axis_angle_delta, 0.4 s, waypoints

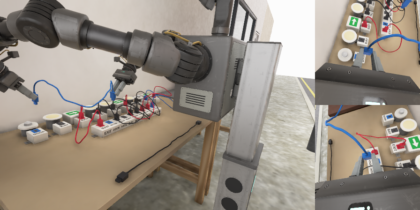R 459 161 195, 0 68 -73, 100 0 0, 23. L 600 459 200, 0 -68 -73, -100 0 0, 23. Base. Camera -184 756 400, 53 -80 -28, -82 -57 7

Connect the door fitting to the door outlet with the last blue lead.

right position: -0.2 0.0 0.1; rotation: 0.14 -0.94 -0.30 0.2; gripper: 0.0
left position: -0.2 0.0 0.1; rotation: 0.04 -0.95 0.32 0.2; gripper: 0.0
base: 3.3 0.0 0.0
